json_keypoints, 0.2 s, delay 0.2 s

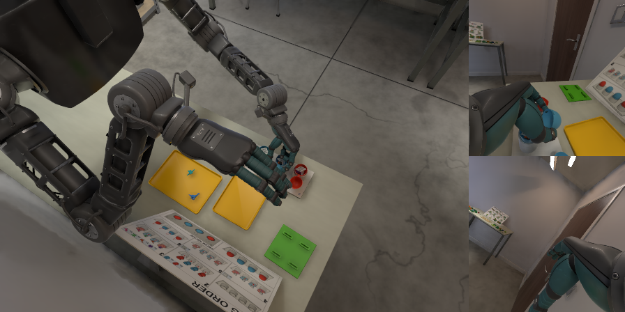R 587 -119 521, 50 1 -87, 87 0 50, 96, tips 15 -12 123, 21 106 124, 4 106 125, -13 107 122. L 531 109 87, 0 -65 -76, -100 0 0, 22, tips 15 -20 124, 15 -71 125, 7 -43 69, -10 -41 61. Base. Camera 691 -287 995, -29 35 -89, 84 53 -7
{"right": {"points": [527.0, -119.8, 625.4, 536.4, -119.1, 492.5, 637.0, -118.7, 550.3], "thumb": [15.0, -12.1, 123.1], "index": [21.1, 105.7, 124.2], "middle": [4.0, 106.3, 125.3], "ring": [-12.5, 106.7, 121.6]}, "left": {"points": [531.5, 187.2, 178.1, 510.2, 109.6, 86.7, 552.4, 109.4, 86.7], "thumb": [14.6, -20.3, 124.3], "index": [15.1, -71.4, 125.2], "middle": [6.7, -43.5, 68.5], "ring": [-9.9, -41.3, 60.6]}, "base": [0.0, 0.0, 0.000]}

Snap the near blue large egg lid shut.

{"right": {"points": [527.0, -119.8, 625.5, 536.5, -119.2, 492.5, 637.1, -118.8, 550.3], "thumb": [14.9, -12.0, 123.1]}, "left": {"points": [531.0, 214.2, 169.0, 518.2, 122.9, 91.0, 545.3, 123.0, 91.1], "thumb": [16.7, -25.3, 123.3], "index": [14.9, -66.0, 124.6], "middle": [6.7, -43.5, 68.8], "ring": [-9.9, -41.3, 60.9]}, "base": [0.2, 0.0, 0.000]}
